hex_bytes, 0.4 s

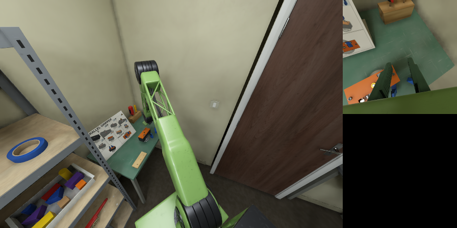R -272 844 931, -31 77 56, 60 -30 74, 38. Base. Camera 1002, 0 61 79, 100 0 0

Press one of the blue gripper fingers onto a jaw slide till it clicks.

3646816F0975A30A46B06800800800
